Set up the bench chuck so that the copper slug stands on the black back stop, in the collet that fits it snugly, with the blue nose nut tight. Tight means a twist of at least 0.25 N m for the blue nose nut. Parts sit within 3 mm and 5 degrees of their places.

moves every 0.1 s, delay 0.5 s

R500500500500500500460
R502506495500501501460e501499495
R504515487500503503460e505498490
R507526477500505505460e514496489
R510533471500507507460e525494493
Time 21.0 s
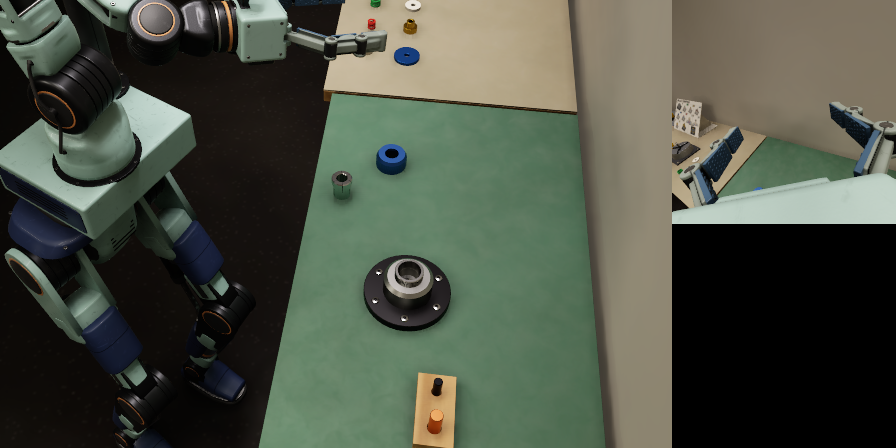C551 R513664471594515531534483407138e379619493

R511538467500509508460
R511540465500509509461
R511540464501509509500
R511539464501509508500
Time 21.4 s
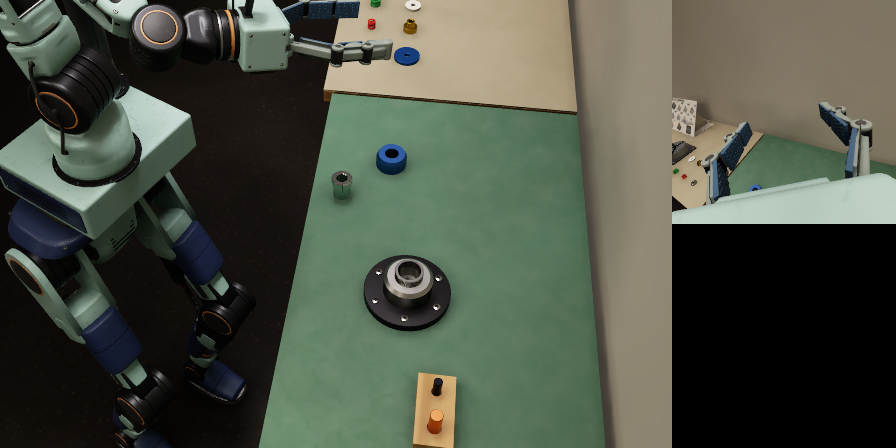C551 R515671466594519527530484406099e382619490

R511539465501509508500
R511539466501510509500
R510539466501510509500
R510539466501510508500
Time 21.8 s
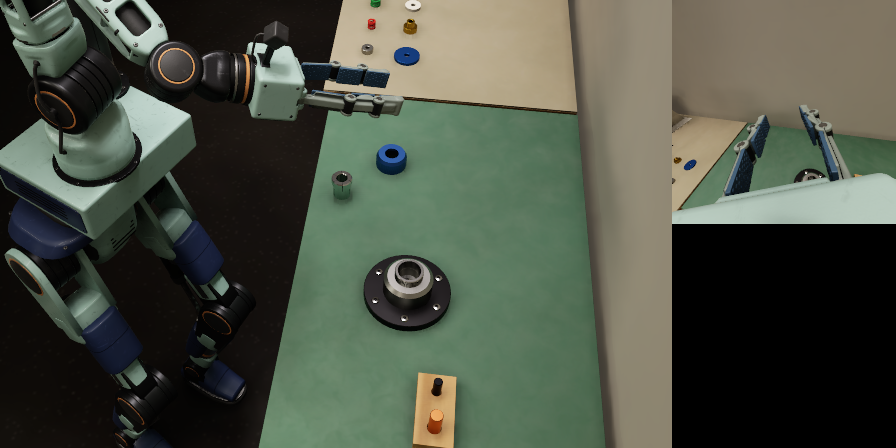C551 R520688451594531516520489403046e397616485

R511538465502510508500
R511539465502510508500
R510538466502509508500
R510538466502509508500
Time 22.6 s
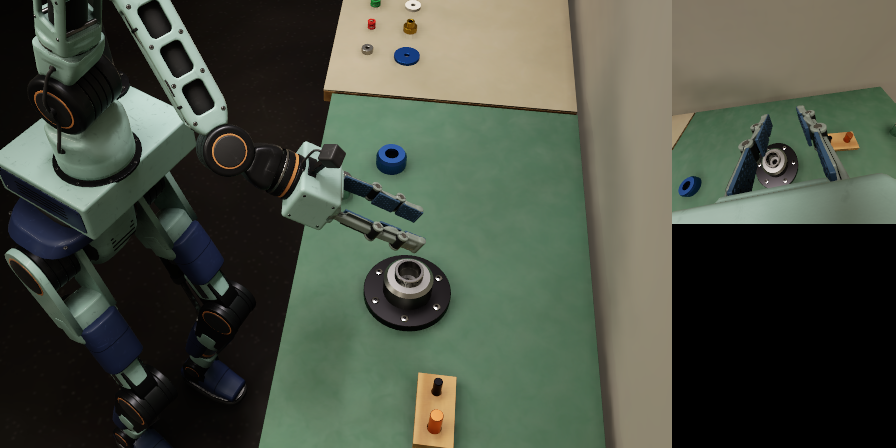C551 R529722420584554494495496400046e428621469

R509540472502508505500
R508537477501506505500
R506529483501504503500
R503519489501503501500
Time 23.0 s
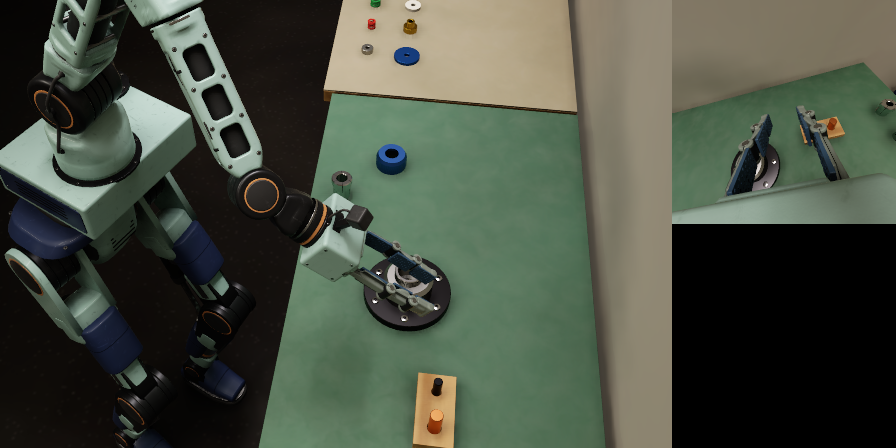C551 R533740406576563485482499402046e443629461

R502511495500502501500
R501504498
R500501500
hold
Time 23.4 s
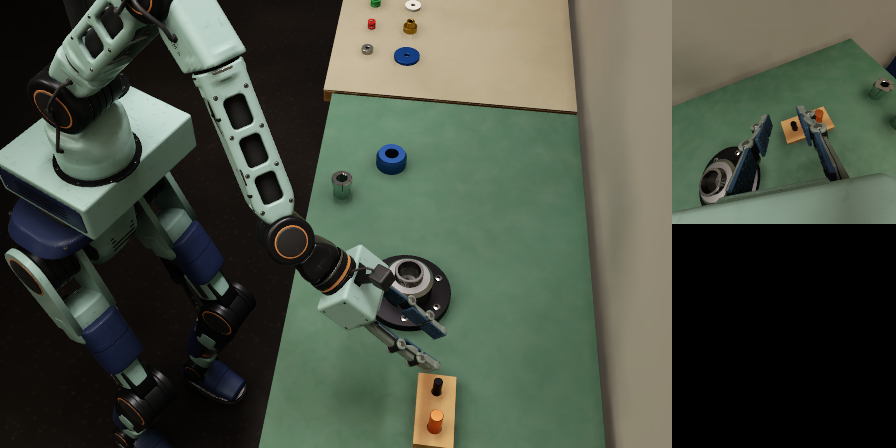C551 R537756395570569481473500404046e454639453

R500500500
hold
hold
R501502500500500500485
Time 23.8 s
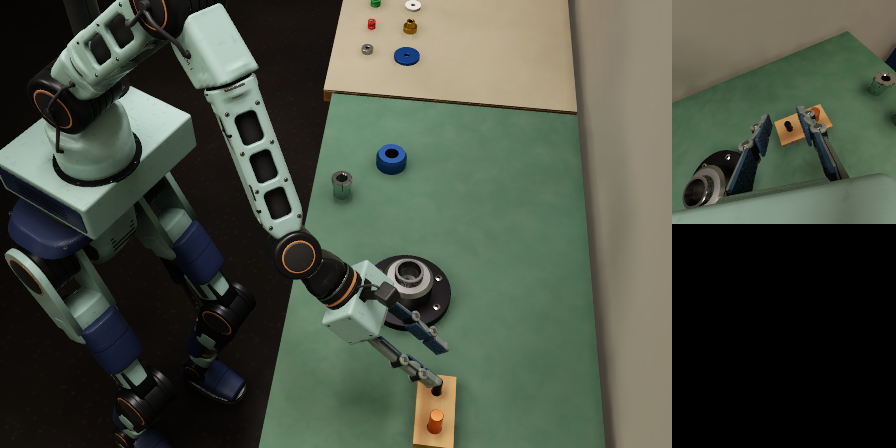C551 R537759394569569479472500404046e456641452

R504509499
R507517499
R508519499
R506518499
R503515499
R502511499
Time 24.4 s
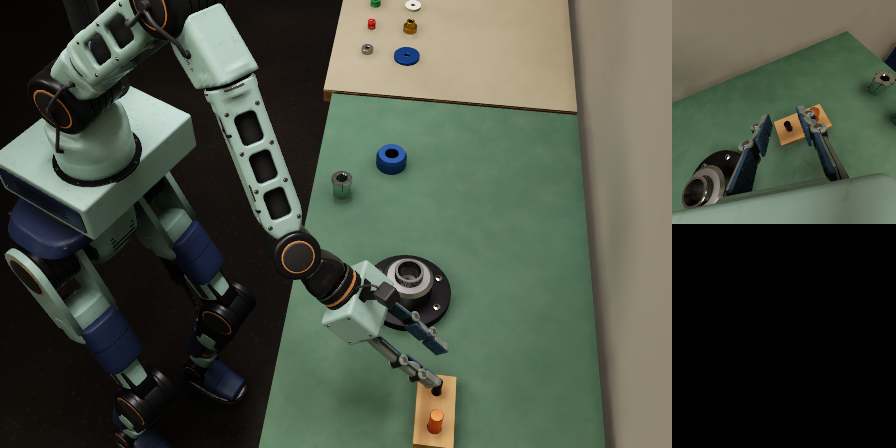C551 R537760394569569479472500404046e457643452

R501506500
hold
R499500500
R499500500500500500469
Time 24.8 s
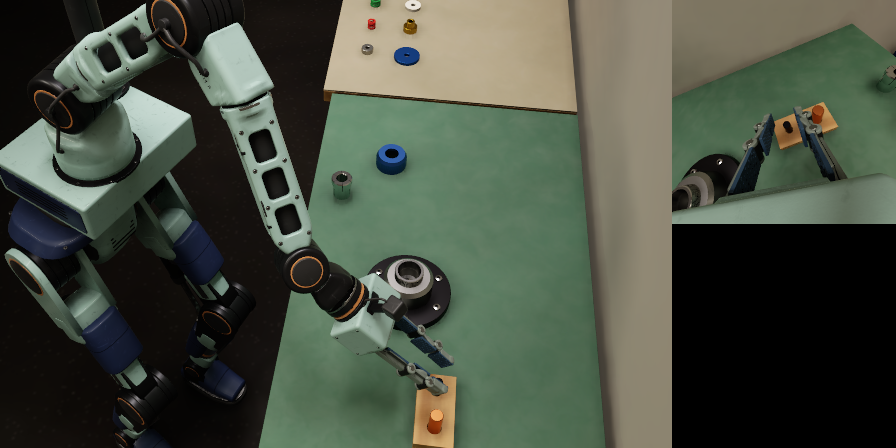C551 R540768393569569480472500404031e462649450

hold
hold
hold
hold
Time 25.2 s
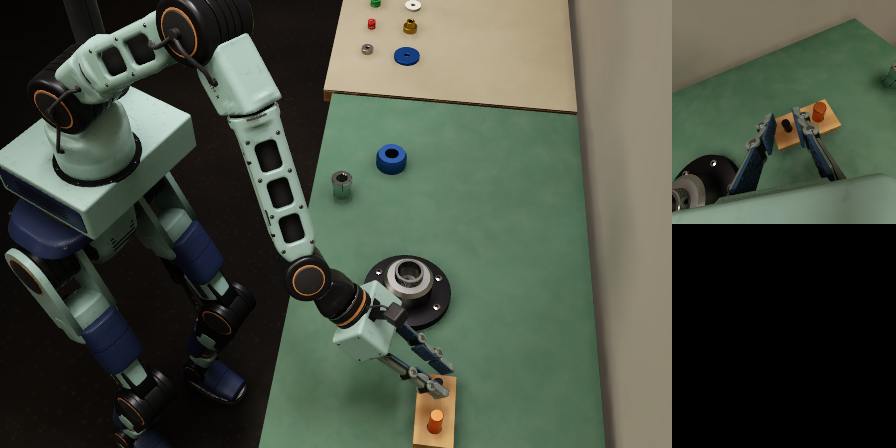C551 R540771393569569479472500404031e463650450

hold
hold
hold
R500488500
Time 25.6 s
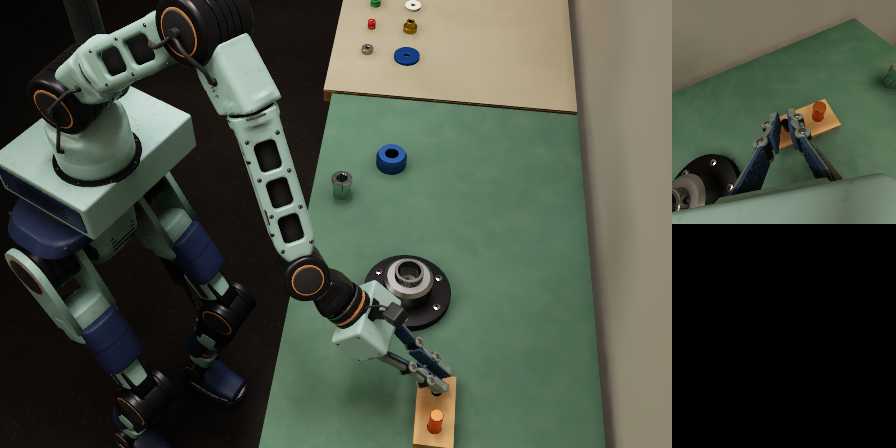C551 R540771393569569480472500404013e463650450

R500475501
R499463506500499500500e481476510
R497458514500497500500e476472514
R495462529500495500500
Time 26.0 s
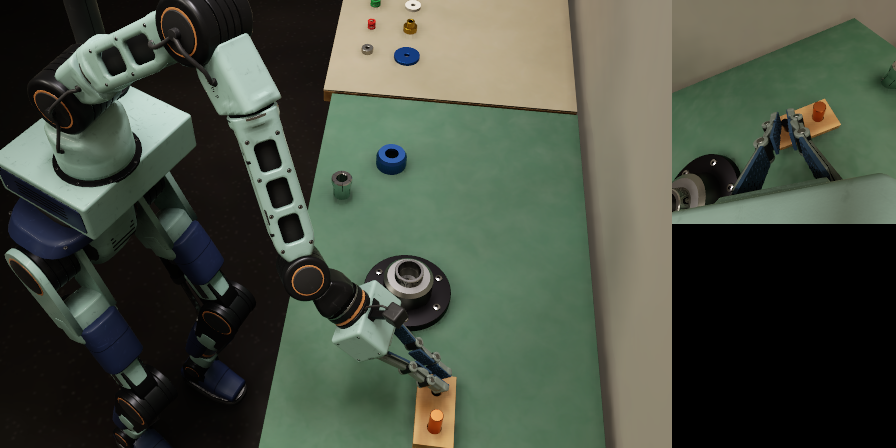C551 R540771393569569480472500404013e463650450

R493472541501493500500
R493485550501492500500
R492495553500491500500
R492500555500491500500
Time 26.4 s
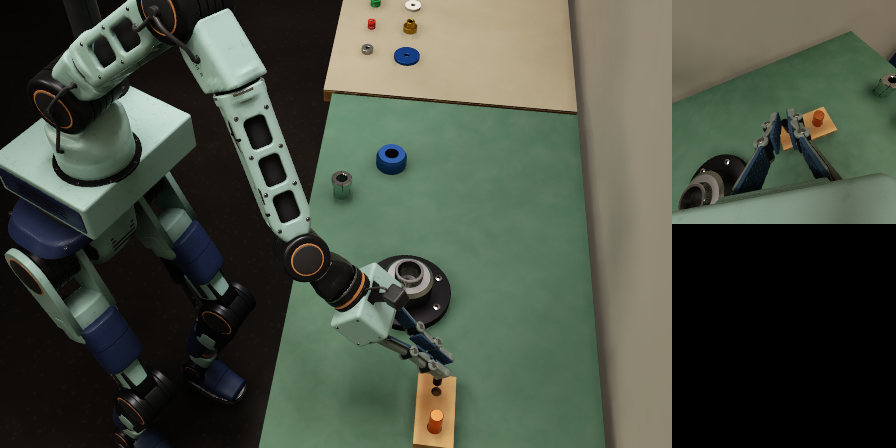C551 R540756396570569481474499404013e455640454

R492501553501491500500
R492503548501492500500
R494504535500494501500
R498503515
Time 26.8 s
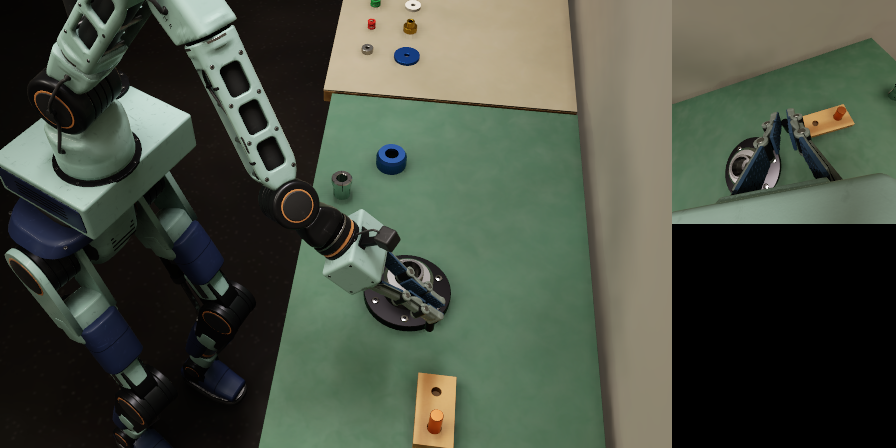C551 R536748416571569488484499401013e447631463

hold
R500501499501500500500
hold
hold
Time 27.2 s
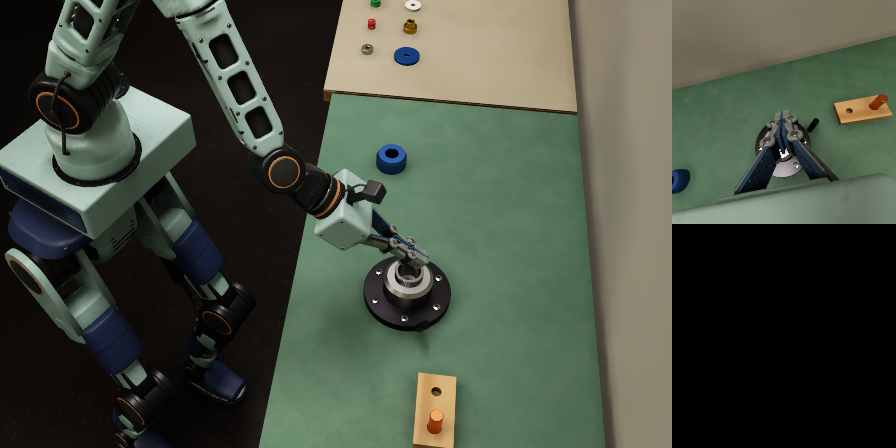C551 R533749436572569496495499400000e443627469

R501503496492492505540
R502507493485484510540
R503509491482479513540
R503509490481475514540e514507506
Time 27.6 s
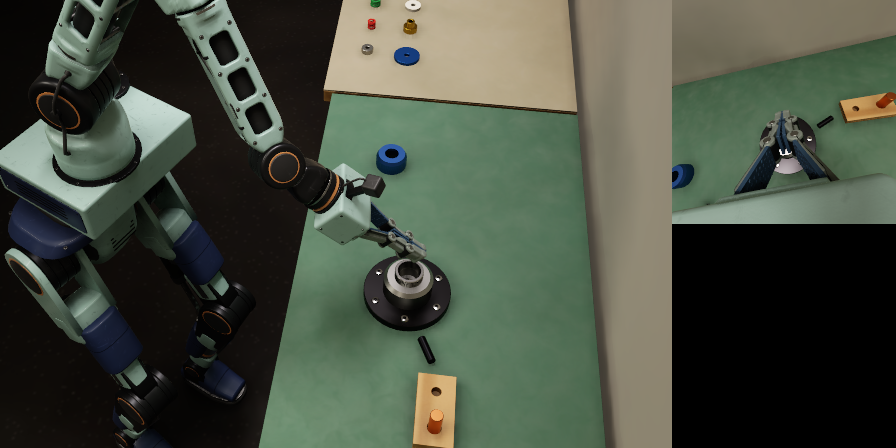C551 R533749437572569497496500400000e444627469

R504509489480472515529e523510516
R504511490480468517500e527514516
R504513487479463518500e530519513
R503514485481459519500
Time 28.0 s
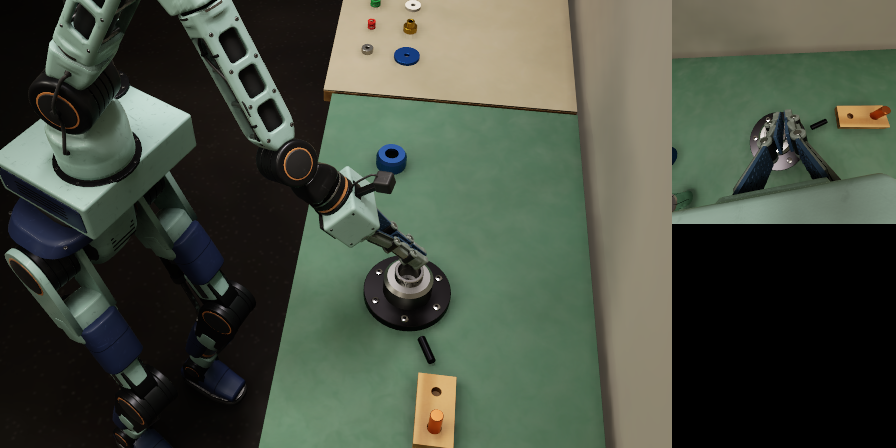C551 R534752434563577498517483403017e445628468

R503514485484456520500
R503515484487454521500
R503516485491456520500
R503520487493460519500
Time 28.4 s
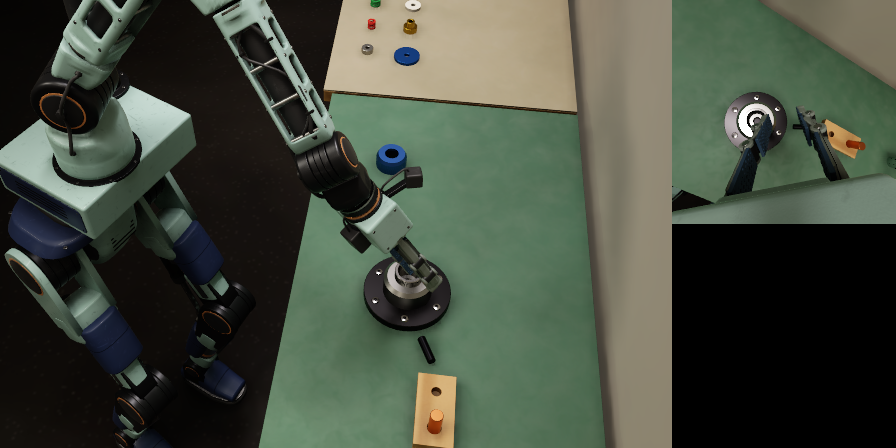C551 R536756429543590499566468432046e456634474

R502523489494467516500
R502522494493480508500
R501516498494493499500
R500508500496498496500
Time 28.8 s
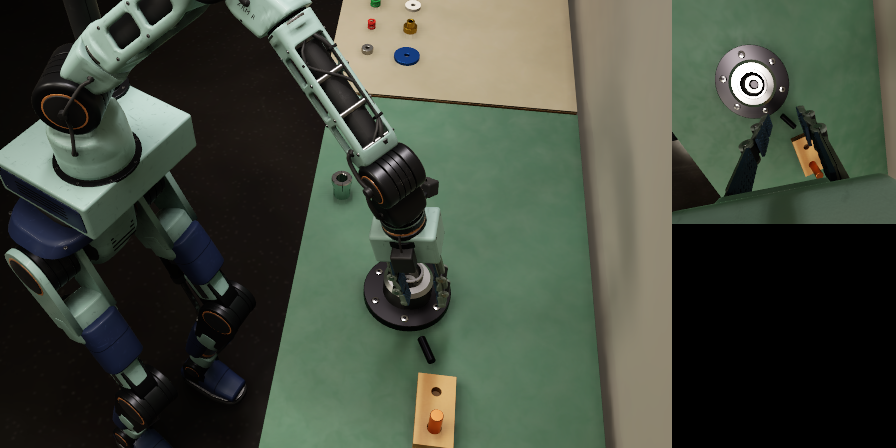C551 R537763422513599501599487496046e470648471

hold
R501501500
hold
hold
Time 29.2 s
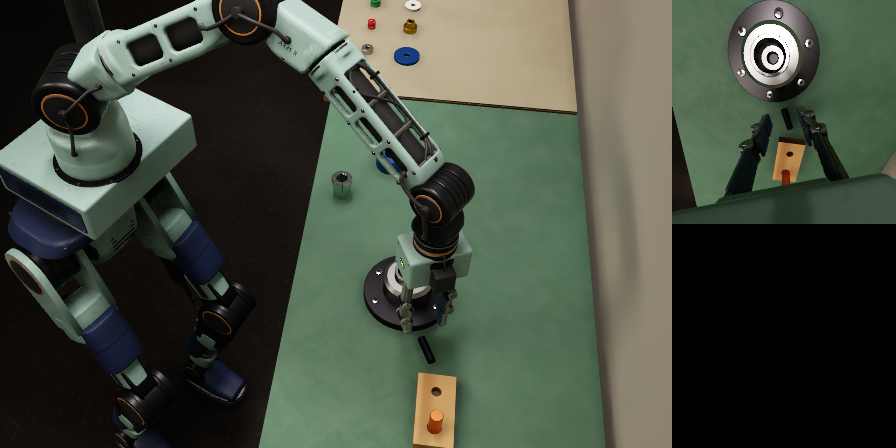C551 R538772419500600494596502529046e477658471

hold
R500509499500500500485
R500518499
R500520499
R499515500
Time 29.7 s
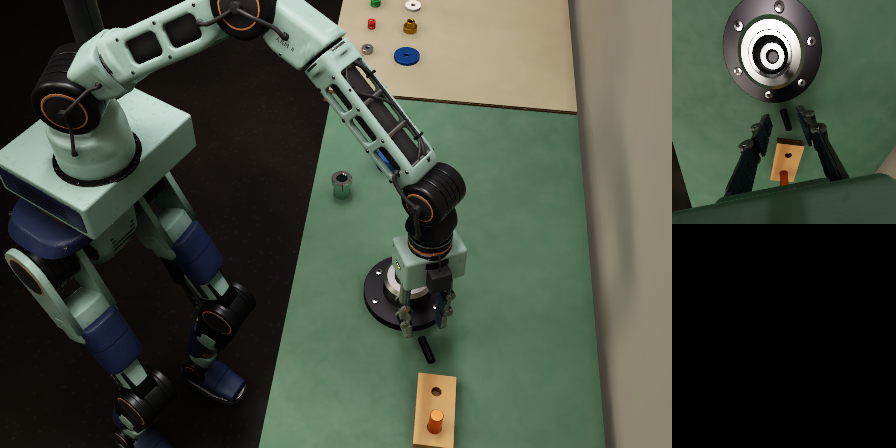C551 R538772419502600493596500529046e477657471

R499511501
R499509502
hold
R500502501
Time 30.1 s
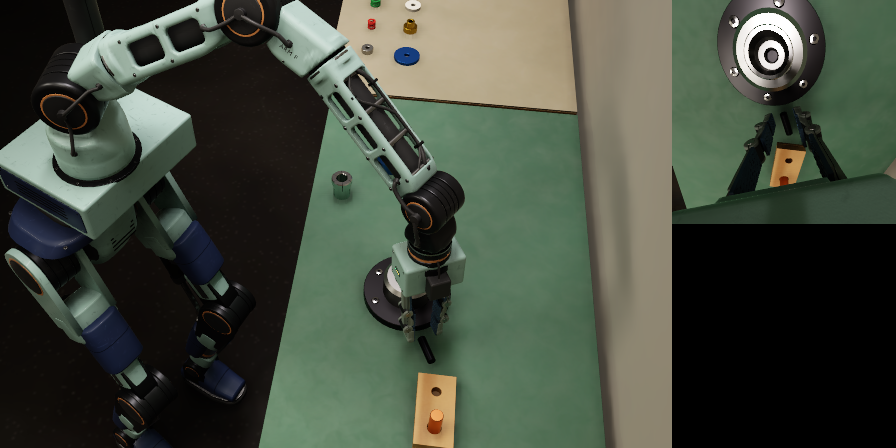C551 R538778419502600493596500529031e479660470

R500502501500500500469
hold
hold
hold
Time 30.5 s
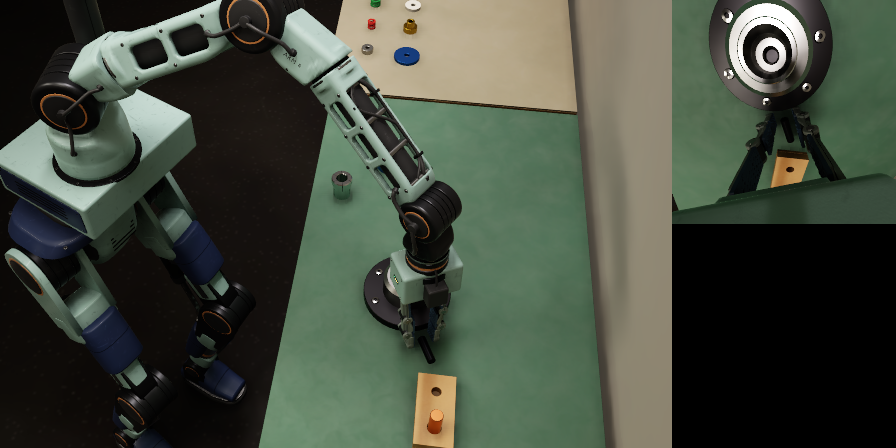C551 R537782419502600492596500529031e479661470

hold
hold
hold
hold
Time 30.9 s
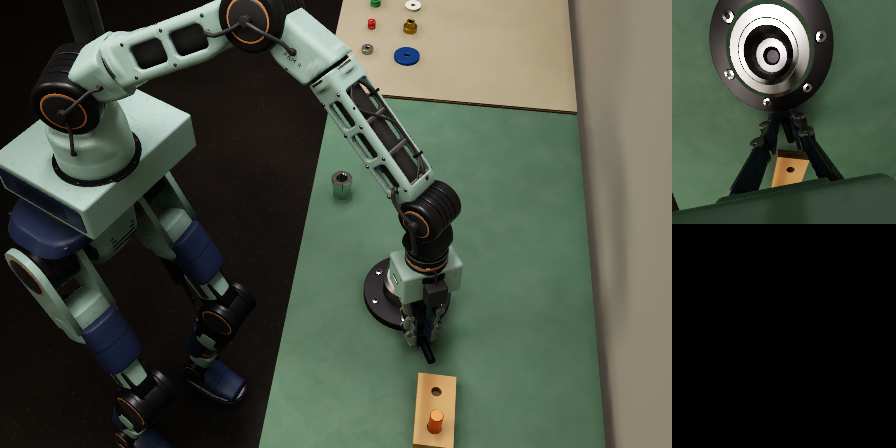C551 R537782419502600492596500530013e479661470

R501492498504500501500
R501481497508502501500
R501468496508509494500
R501461499505518485500
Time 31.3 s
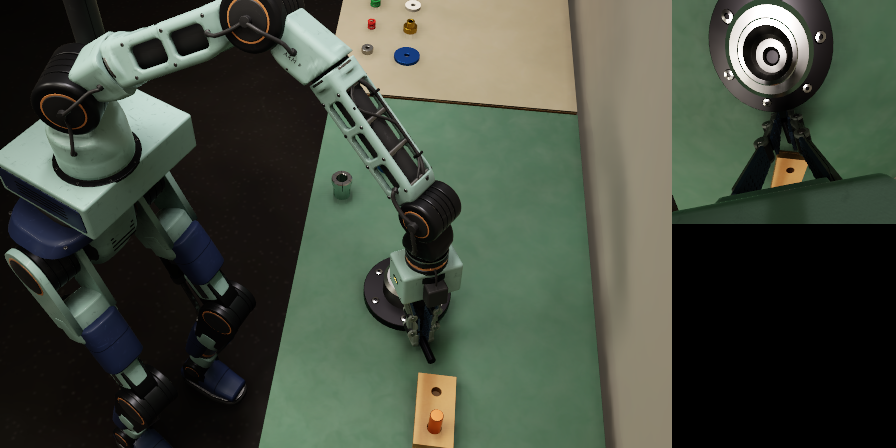C551 R537782419502600492596500529012e479661470

R499458503506525480500e466455503
R498461506509528478500
R497469508511529478500
R496475510514528478500
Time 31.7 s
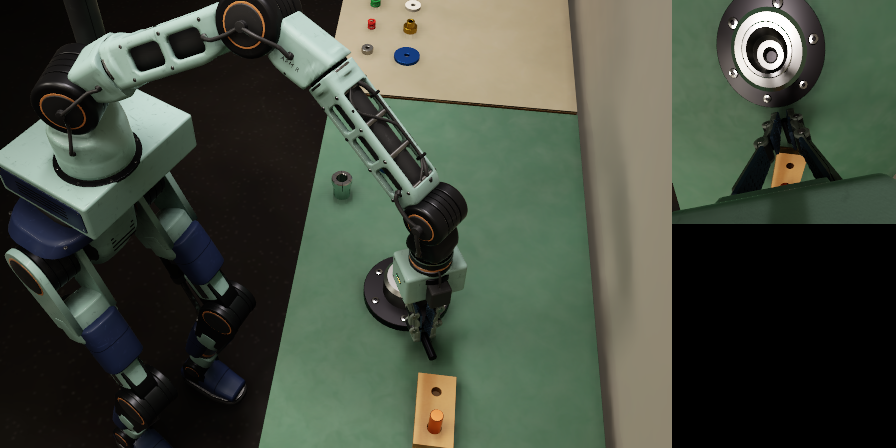C551 R538775418505600501597495524012e476658466

R496483511515524479500
R495488511516522480500
R495492512518520481500e468491470
R495494513519518482500e475498470
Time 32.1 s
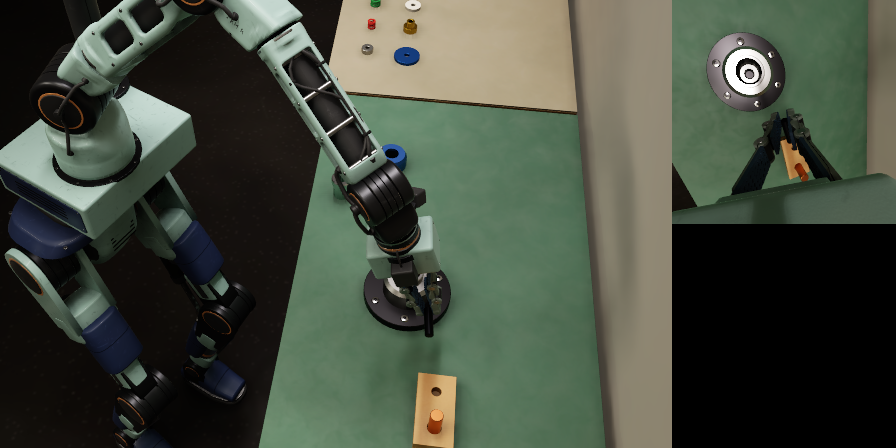C551 R537758421537593503591464481012e459639466

R495496514521518481500e487503478
R494498515523517480500
R494499516526517479500
R494500515528515478500
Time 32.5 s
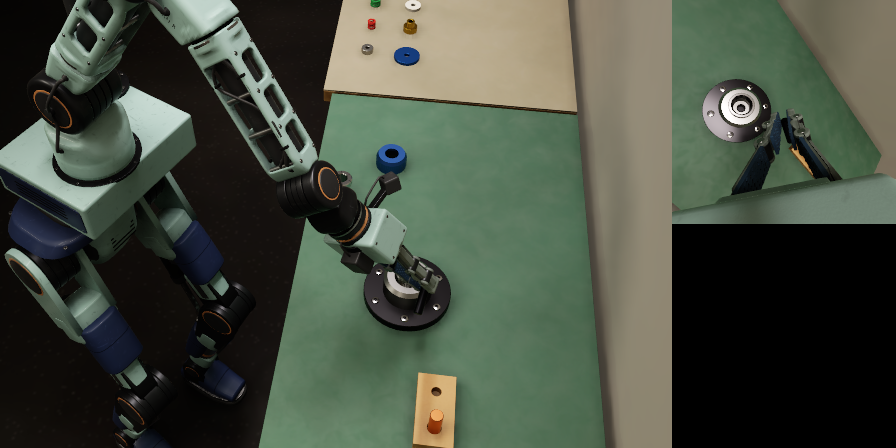C551 R535753427565576505564449443012e444631456

R494502515529512479500
R494504513526509481500
R495506511522506484500
R496508509516503489500
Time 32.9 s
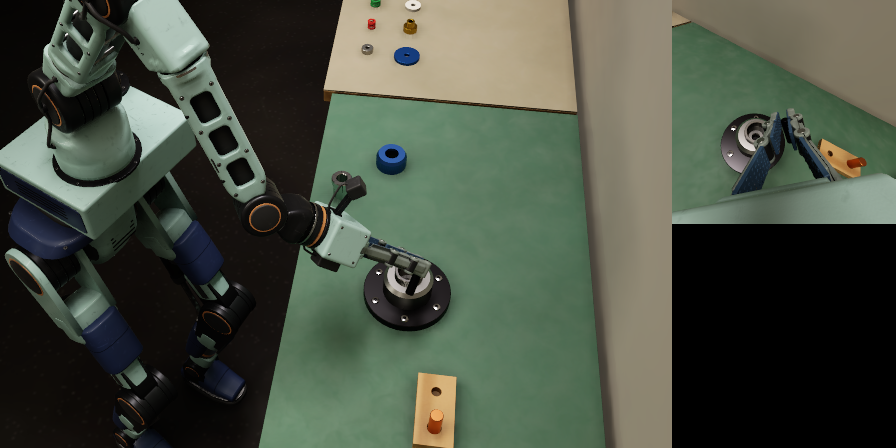C551 R533751434585552507531461413012e442634447

R498508506509501494500
R499505503504500497500
hold
hold
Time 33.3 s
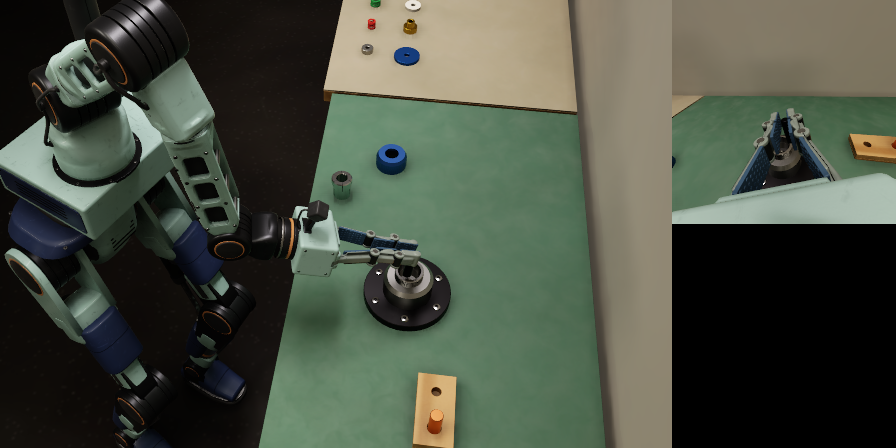C551 R530753439597523507509492401012e447650430

hold
hold
R501510501501500497500
R501518502501500495500
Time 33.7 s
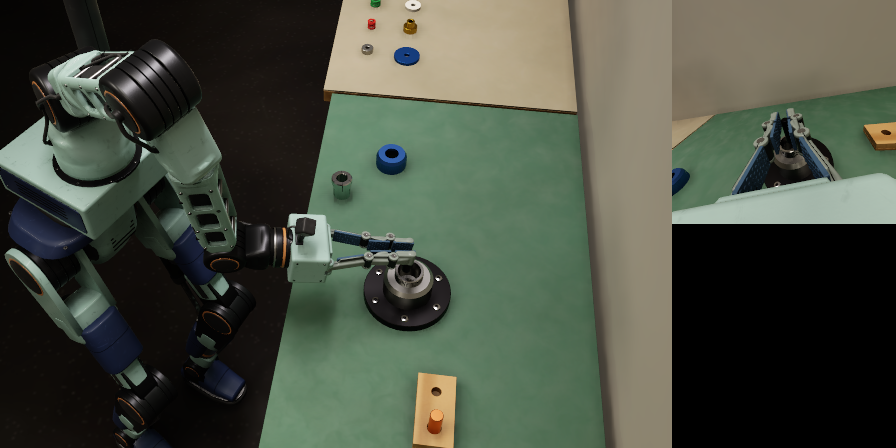C551 R529755441598516508508500400012e449656426

R501520501501500495500
R500517501500500496500
R500512501
R500508501
R500507501
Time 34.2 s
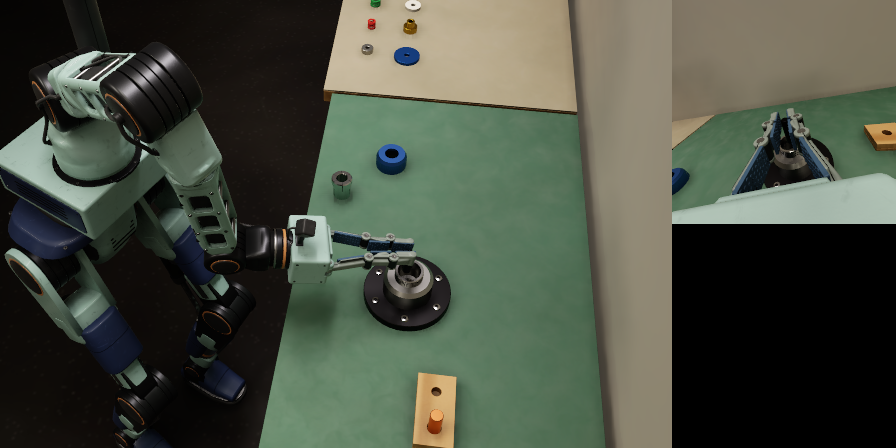C551 R529757441599513508508500400012e451663422

R500507500
hold
hold
R500500500
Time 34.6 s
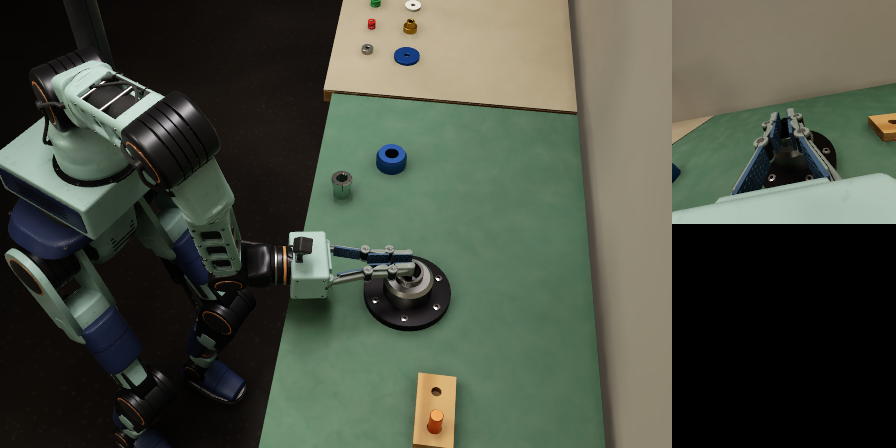C551 R530764441599508508508500400012e454672419

hold
R500500500500500499510
R500500500500500499509
hold
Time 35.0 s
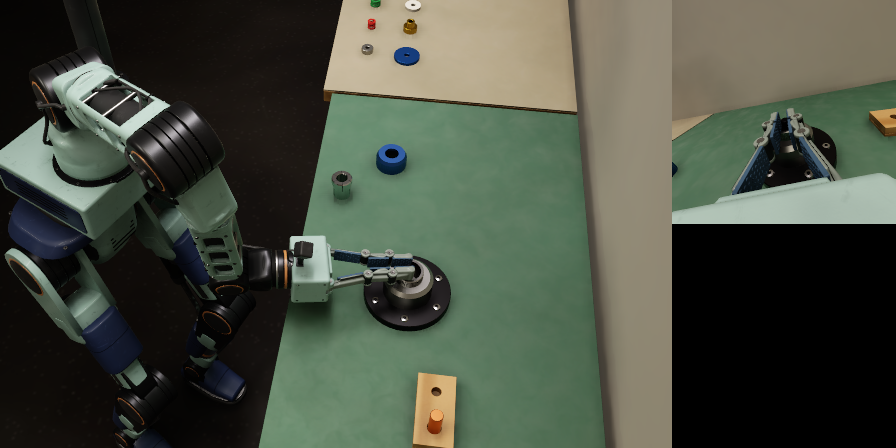C551 R530766442599509508508500400012e454673419

hold
hold
hold
R499489502500498502540
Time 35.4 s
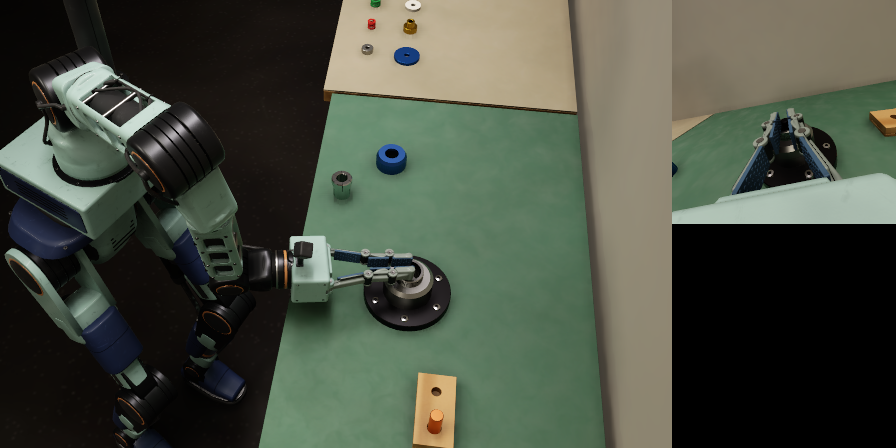C551 R530766442599508508508500400022e455674418

R498479505500496505540
R494476513499492508540
R491481522498489510536
R488489528497488511500
R486496532497487512500
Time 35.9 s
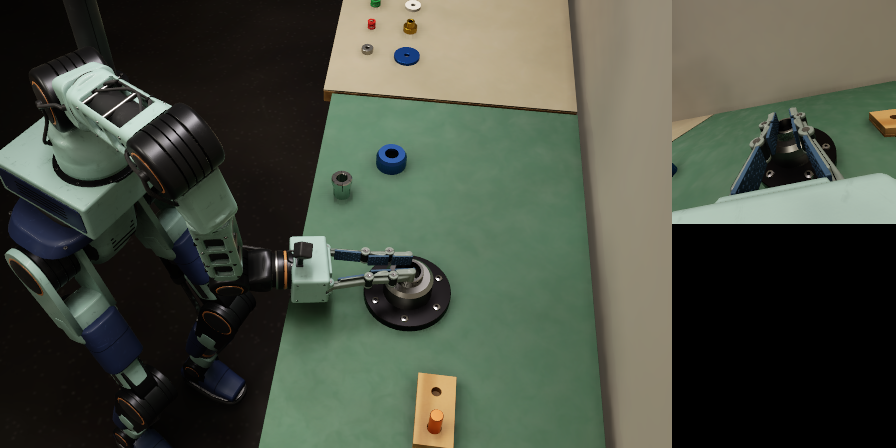C551 R530766442599508508508500400022e454672419

R485500534497487512500
R485502533496487511500
R485502535495487511500
R485501534495487511500
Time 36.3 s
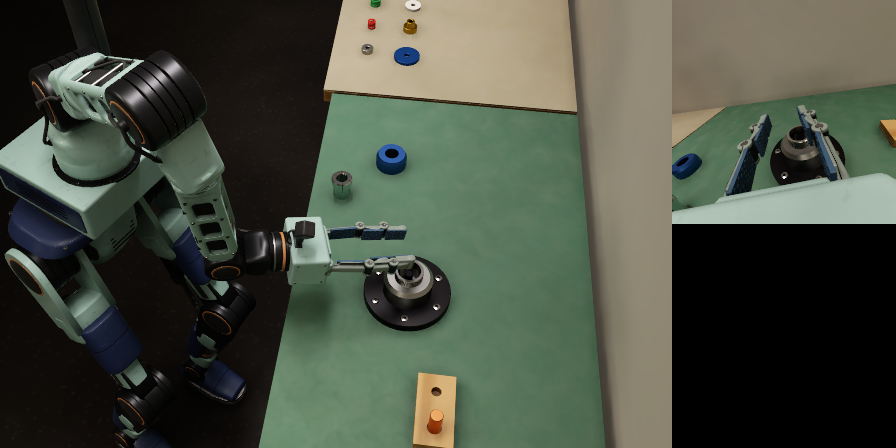C551 R527757449596521520521500402063e449653428

R485501535495487511500
R485501533494487510500
R485501533493487510500
R485501534493487510500
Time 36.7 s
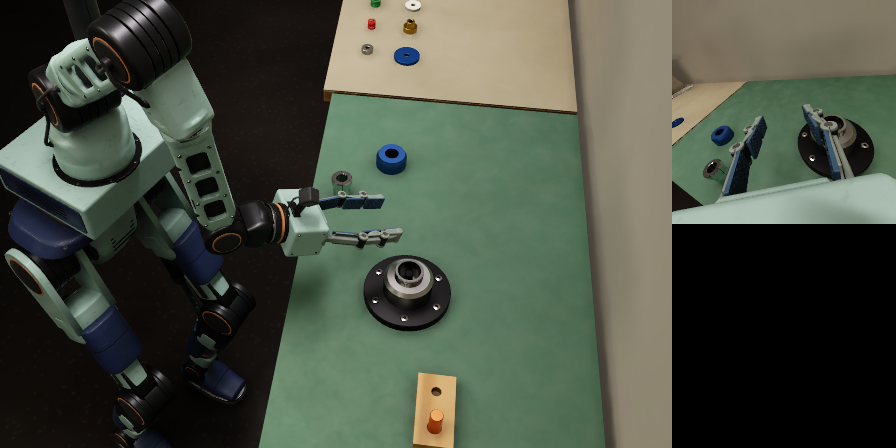C551 R520757463585538536540500408065e446642439

R486503533493487509500
R486506531492487509500
R488510527492488508500
R490514522493490507500
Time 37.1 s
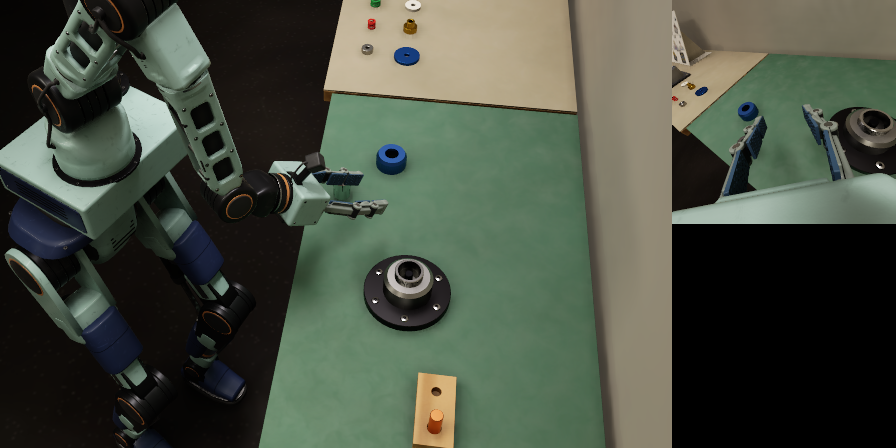C551 R513757478569554548557500418065e442633451

R494516514495493505500
R497514506498496503500
R498509502499498501500
R500504501
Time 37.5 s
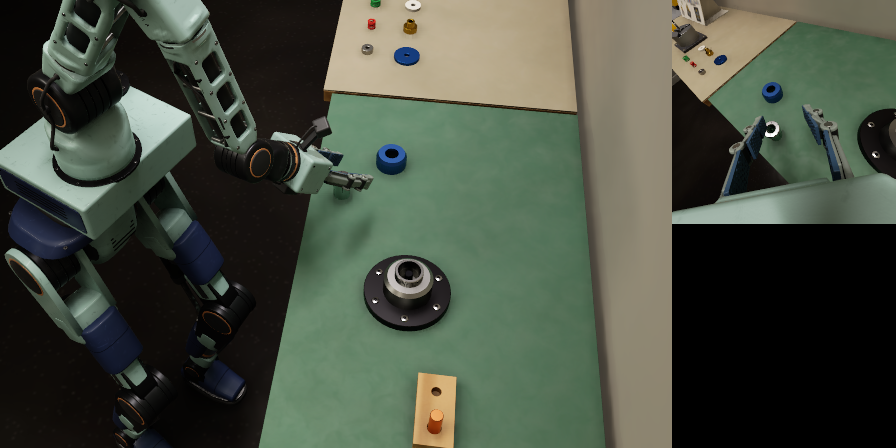C551 R507759492551568552572500430065e441628460

R500501501
hold
hold
R501506503500500500490
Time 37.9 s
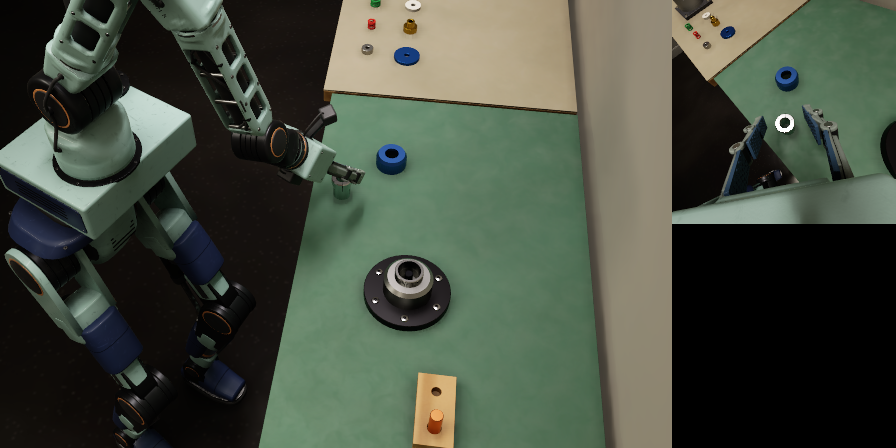C551 R504765497542575552578500437065e445630461

R503513507
R503515506
R501512502
R499507499
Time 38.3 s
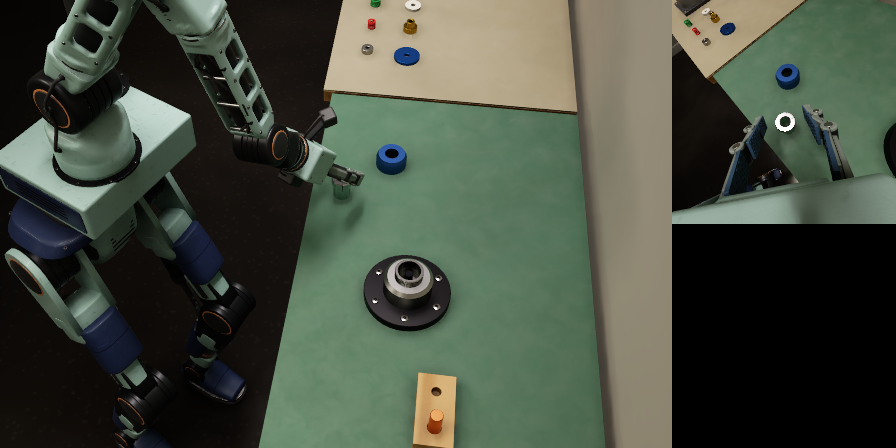C551 R504766497542575552578500437065e445630461

hold
R500500500
R500500500500500500470
hold
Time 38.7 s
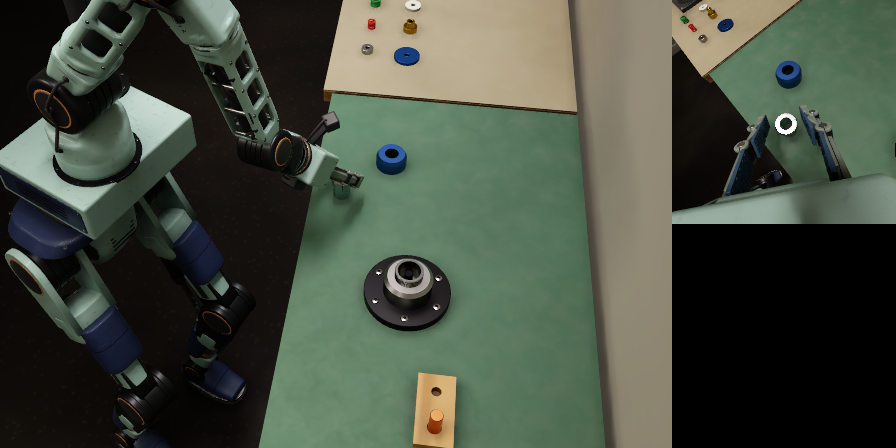C551 R505771500542575552578500437055e451635459

R500500500
hold
hold
hold
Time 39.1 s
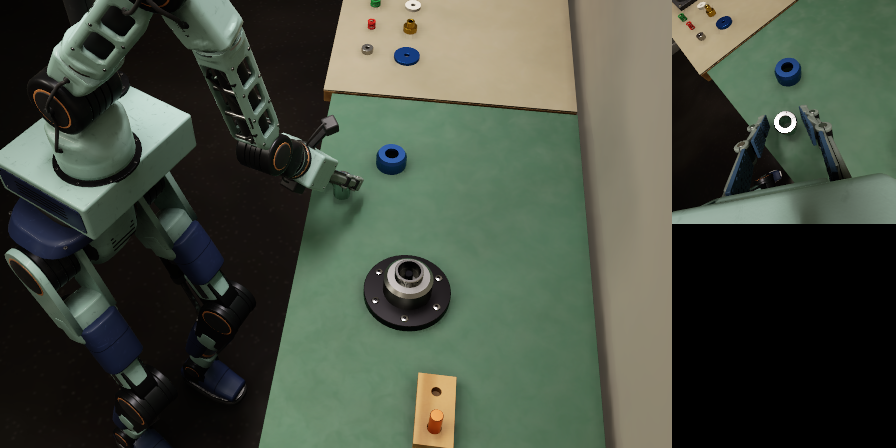C551 R505772499542575552578500437055e451635459

hold
hold
R500487500
R501473499500502500500
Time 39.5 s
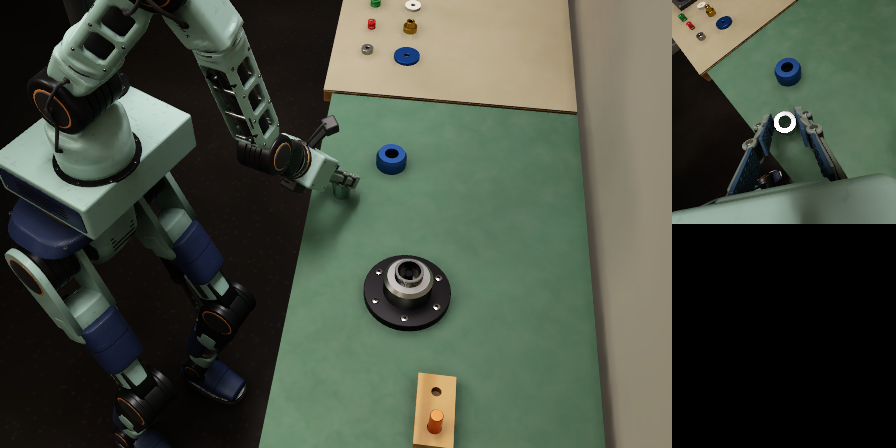C551 R505772499542575552578500437038e451635459

R503461494500505500500
R506456486500508500500
R511461475501512500500
R516472466501516500500
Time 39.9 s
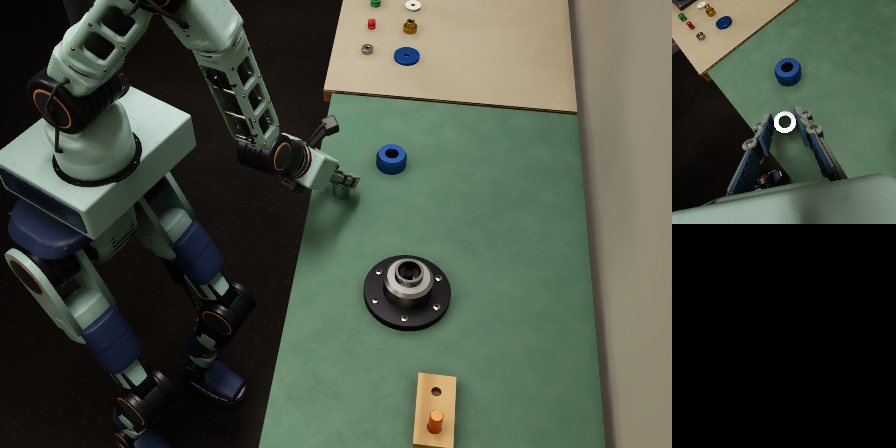C551 R505770499542575552578500437037e449633459

R520485460501518500500
R521494459500518499500
R520498458500519499500
R519499458500519500500
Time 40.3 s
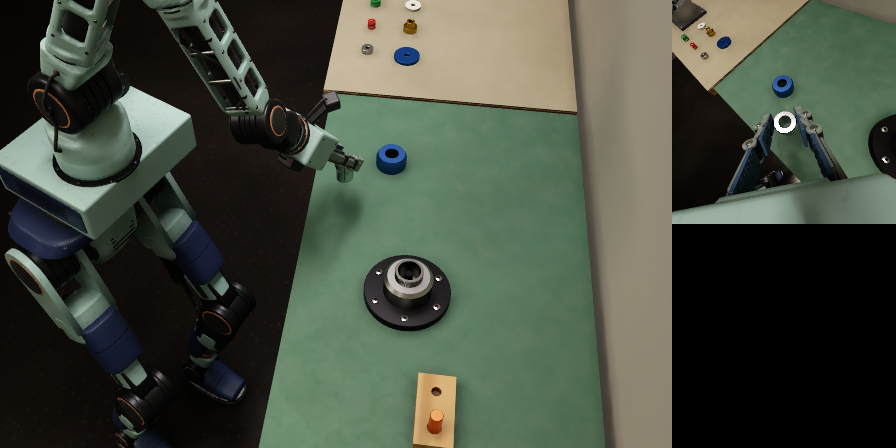C551 R508753493547575546570500428037e433623468

R520499457500518500500
R519499458499518500500
R519499457499519500500
R519499458500518499500
